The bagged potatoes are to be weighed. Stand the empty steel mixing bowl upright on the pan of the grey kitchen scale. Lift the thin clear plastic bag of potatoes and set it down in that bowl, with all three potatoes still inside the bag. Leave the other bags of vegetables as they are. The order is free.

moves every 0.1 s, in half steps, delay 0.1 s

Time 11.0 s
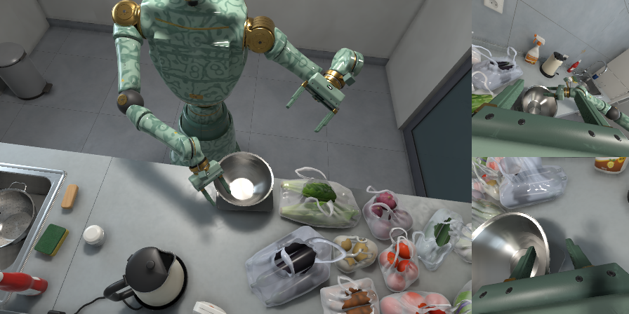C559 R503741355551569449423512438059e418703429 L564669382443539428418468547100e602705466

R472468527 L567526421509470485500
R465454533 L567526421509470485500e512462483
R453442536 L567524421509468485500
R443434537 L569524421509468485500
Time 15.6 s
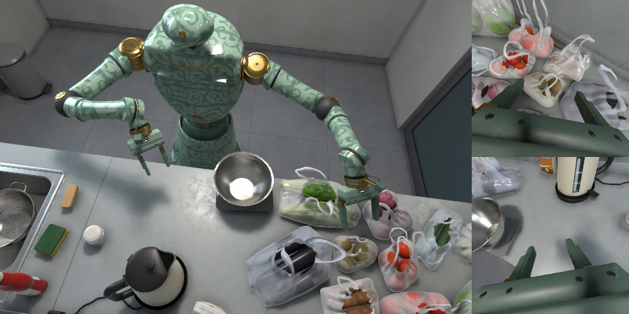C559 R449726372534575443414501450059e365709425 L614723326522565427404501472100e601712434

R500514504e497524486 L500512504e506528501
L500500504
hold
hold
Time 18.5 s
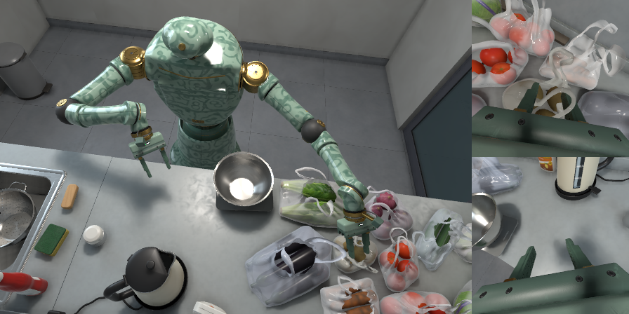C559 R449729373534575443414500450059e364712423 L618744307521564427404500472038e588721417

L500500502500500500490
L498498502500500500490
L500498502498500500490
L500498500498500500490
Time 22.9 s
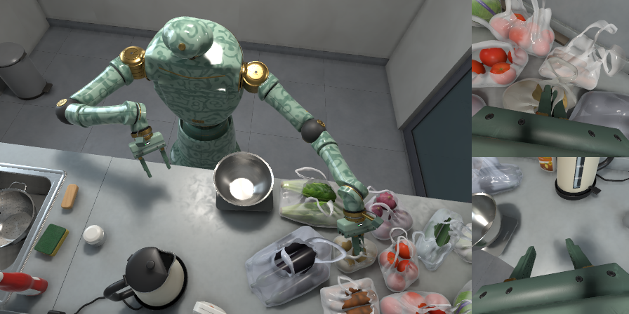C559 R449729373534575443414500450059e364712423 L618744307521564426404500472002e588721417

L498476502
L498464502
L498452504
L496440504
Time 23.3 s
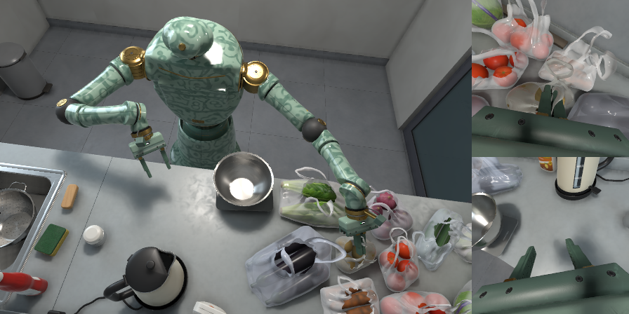C559 R449729373534575443414500450059e364712423 L618737307521564426404500472002e589718416

L495428507
L491414509
L491406511500502500500
L489408513e500448498
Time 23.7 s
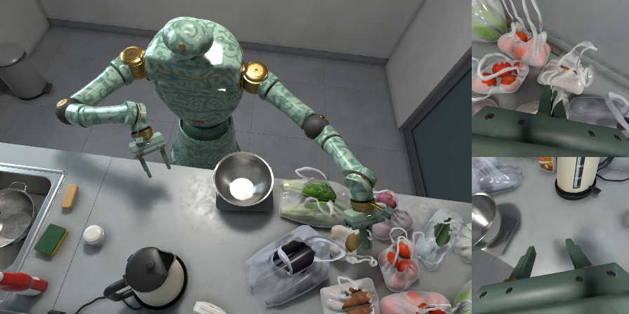C559 R449729373534575443414500450059e364712423 L617720309521564426404500472002e588710415

L486412517e504448504
L484420520e503458506
L482430520e500466504
L486444519
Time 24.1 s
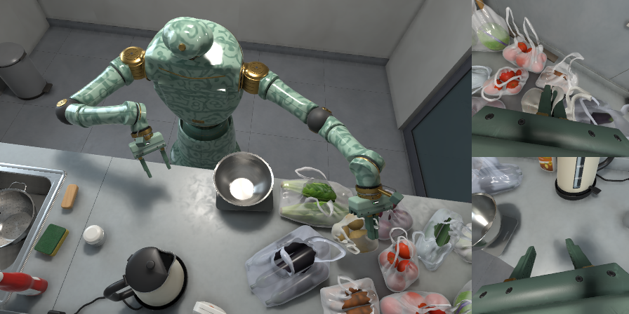C559 R449729373534575443414500450059e364712423 L614704312521564426404500473002e589701416

L488456517
L491466513
L493476509e502480504
L495486507
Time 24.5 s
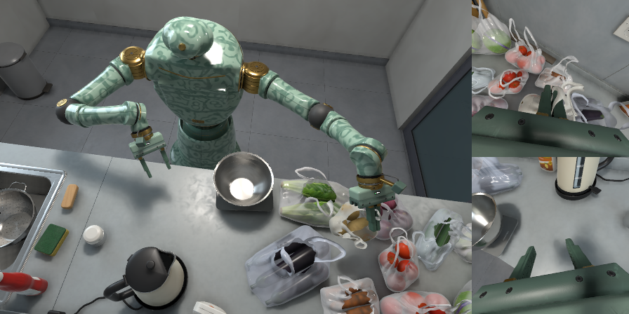C559 R449729373534575443414500450059e364712423 L612697314521564426404500472002e590697417

L498492504
hold
hold
hold
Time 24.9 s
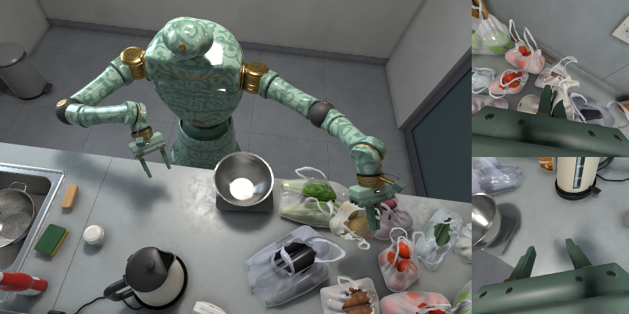C559 R449729373534575443414500450059e364712423 L612696314521564426404500472002e590697417

hold
hold
hold
hold
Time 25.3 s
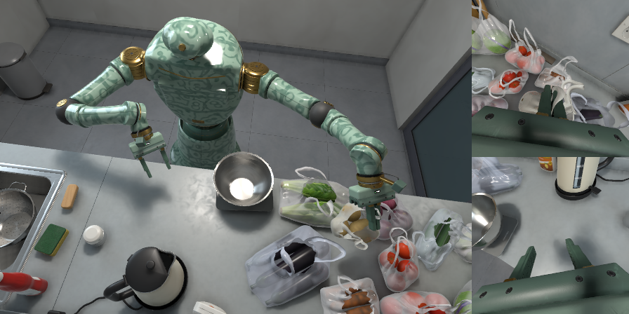C559 R449729373534575443414500450059e364712423 L612696314521564426404500472002e590697417

hold
hold
hold
L487494509502504500500
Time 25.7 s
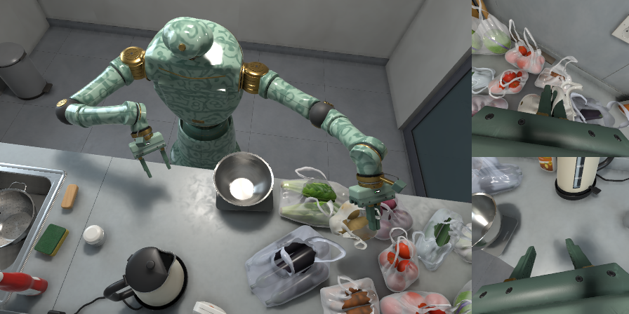C559 R449729373534575443414500450059e364712423 L612696314521564426404500472002e590697417

L471490517502508500500
L454486526504512500500
L441486534504514500500
L425482539504518500500
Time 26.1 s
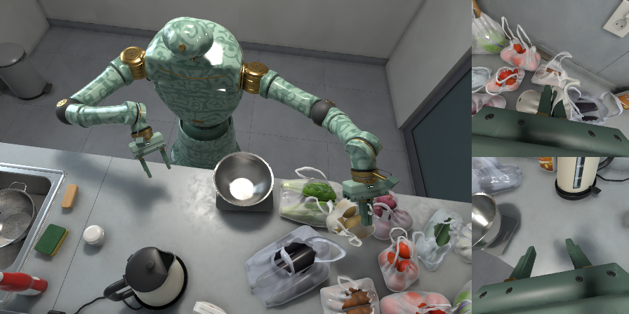C559 R449729373534575443414500450059e364712423 L603695319516565426402501480002e593698421

L414482546506522499500
L406482551506524499500
L403484553506524501500
L403486553508526501500
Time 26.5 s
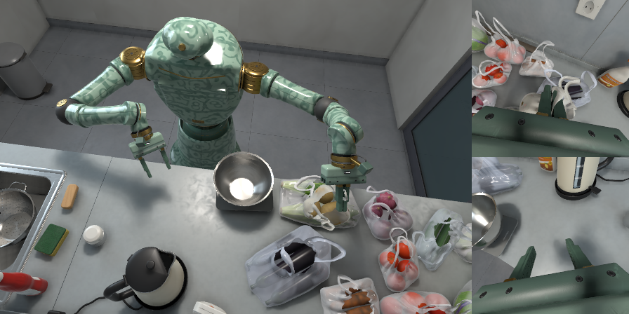C559 R449729373534575443414500450059e364712423 L583692329504568427400502496002e596698425

L401488553508526499500
L401490553506526499500
L401492555506528499500
L403496557508530499500
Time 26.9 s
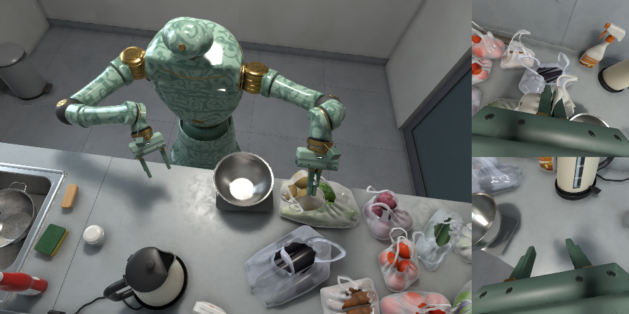C559 R449729373534575443414500450059e364712423 L562691340491571430401503516002e597697426

L403500557508530501500
L401504557508530501500
L403506559508530499500
L403510559508530499500
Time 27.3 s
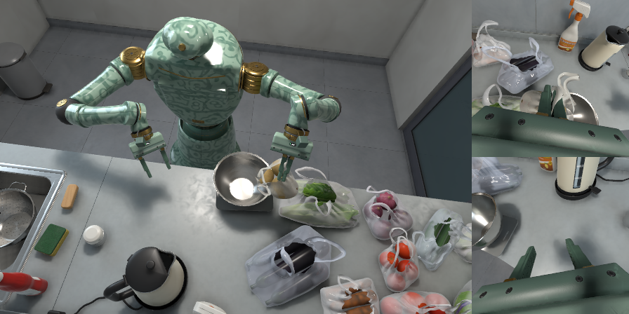C559 R449729373534575443414500450059e364712423 L541692351477575437407502537002e595697424

L405514559508528499500
L409526557508528499500
L418540552508528499500
L441564538506518499500
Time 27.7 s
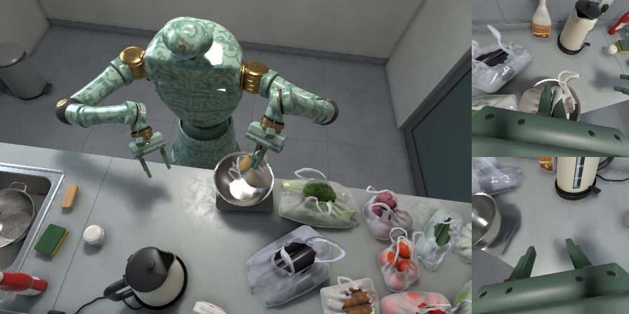C559 R448729373534575443414500450059e364712423 L520700364465578448417501556002e592699420

R500498502 L466586521
L485592509500502502500
L496586504
L500570502
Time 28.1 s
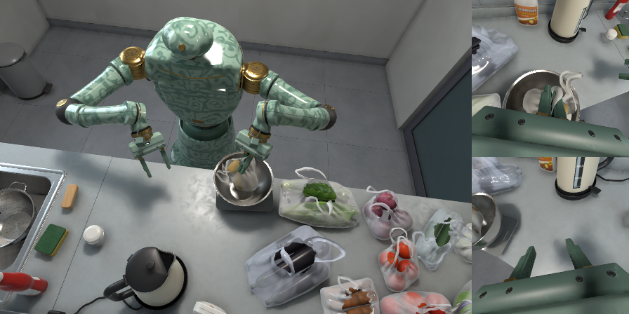C559 R449729373534575443414500450059e364712423 L517718366464578449418500557002e595708423

L500556502
L500546502
L500542504
L500538502
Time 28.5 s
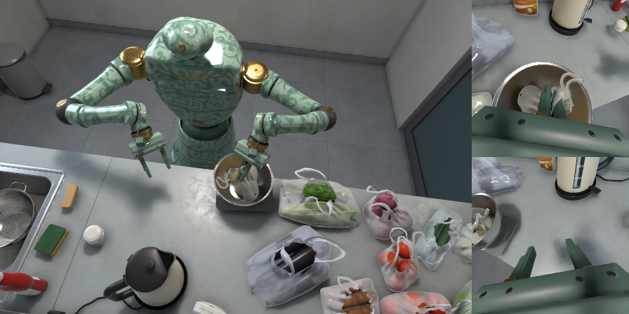C559 R449729373534575443414500450059e364712423 L517729366463578449418499558002e597713426

L500538502
L500536502
L500530502
L500516500
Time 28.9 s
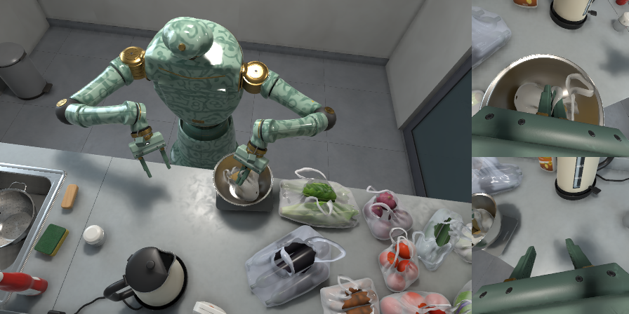C559 R449729373534575443414500450059e364712423 L517737366463578449418499558002e598716427

hold
hold
hold
hold
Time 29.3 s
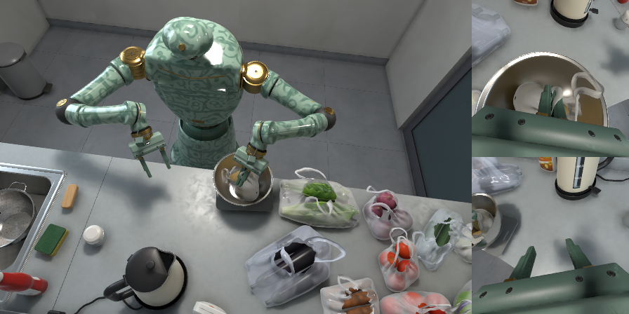C559 R449729373534575443414500450059e364712423 L517738366463578449418499558002e598716427

L500498502500500498540
L500498502500500498540
L500498502500500500540
L500498502500500500540
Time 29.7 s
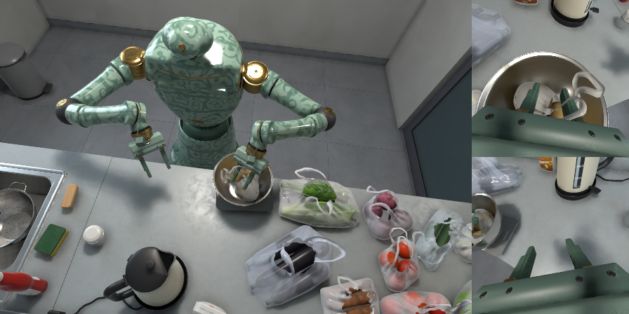C559 R449729373534575443414500450059e364712423 L517738366464578449418500558050e598716427

hold
hold
L502494504
L507484509
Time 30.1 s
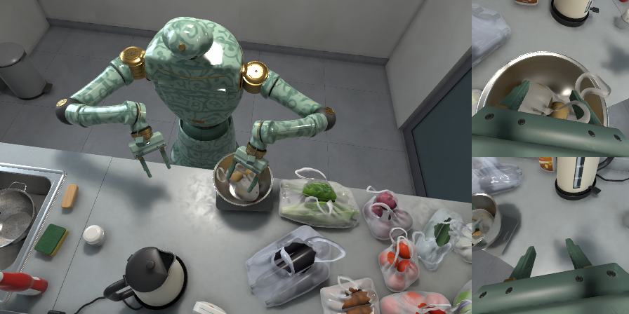C559 R449729373534575443414500450059e364712423 L518737366464578449418500558080e598716427

L512472519
L517460527
L523448536
L528438542
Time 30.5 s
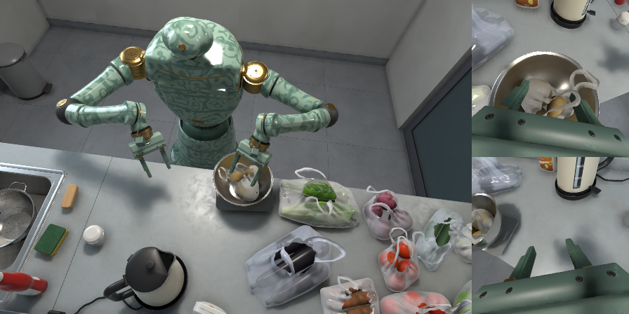C559 R449729373534575443414500450059e364712423 L522727372464578449418500557080e601712431

L531430547
L533426549
L533426549
L533430547
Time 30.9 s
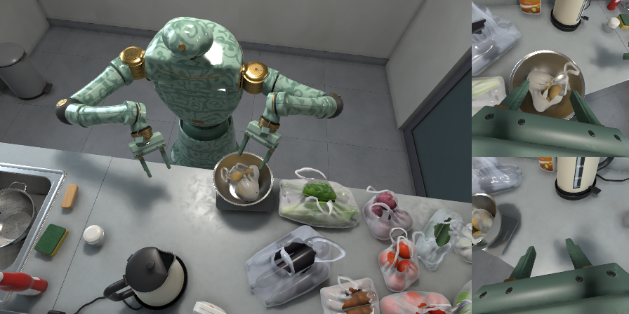C559 R449729373534575443414500450059e364712423 L528714381464578449418500557080e604706438

L528438542
L523450536
L517462527
L512472519
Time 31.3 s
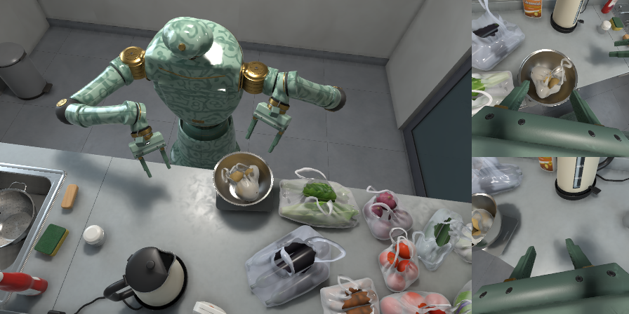C559 R449729373534575443414500450059e364712423 L533703389464578449418500557080e606703442

L507482511
hold
hold
hold
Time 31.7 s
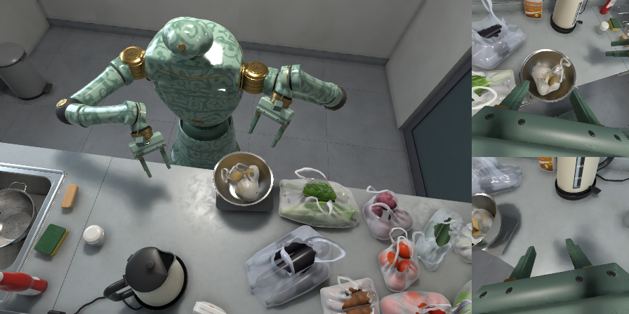C559 R449729373534575443414500450059e364712423 L534701390464578449418500557080e606702442

hold
hold
hold
hold
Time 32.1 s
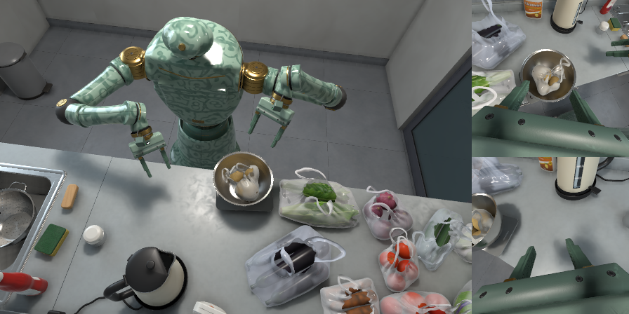C559 R449729373534575443414500450059e364712423 L534701390464578449418500557080e606702442

L500498502
hold
hold
hold
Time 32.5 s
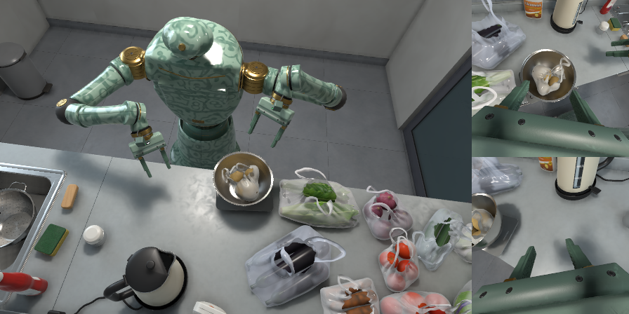C559 R449729373534575443414500450059e364712423 L534701390464578449418500557080e606702442

done
